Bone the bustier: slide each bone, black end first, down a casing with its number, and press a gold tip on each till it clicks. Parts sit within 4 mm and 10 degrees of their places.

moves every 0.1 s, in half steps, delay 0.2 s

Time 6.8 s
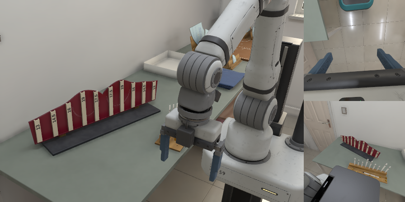C527 R523609383500600501585501447110e576511447

B503509478
B506508473
R498502499 B510508459
R496502499 B514507442
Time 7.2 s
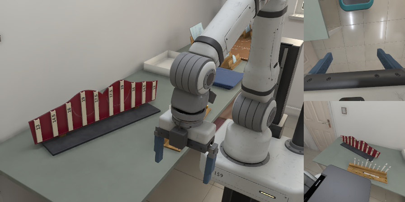C527 R520609382500600501584501445110e574511445

B518507425
R497500501 B521505409
B523504394
R499500502500502500500 B525503381
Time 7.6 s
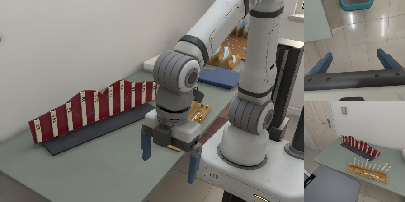C527 R511609383500600501580501440110e569511442

B527501372
B527500368
R500500500 B527499366
B526496372
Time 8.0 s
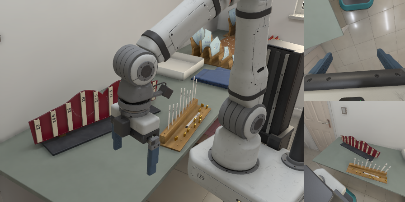C527 R490609391500600501567501426110e559511438

B525494381
B521493390
B520490409
B519486435
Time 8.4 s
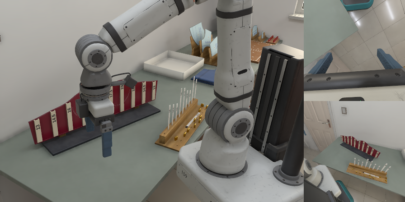C527 R468610409501600501545500411110e547511437

B513488454
R506498494500498500500 B508487472
hold
R496500499
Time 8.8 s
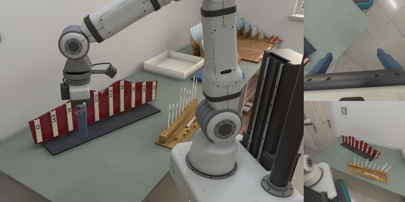C527 R455610428501600500526500403110e538511438

hold
hold
hold
R509504516500496500460 B500500500
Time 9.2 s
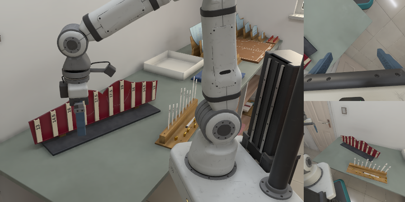C527 R455609428501600500525500403110e537511438

R521508535500492500460
R537512562500486500460
R549518583500482500460
R557522595500480500460
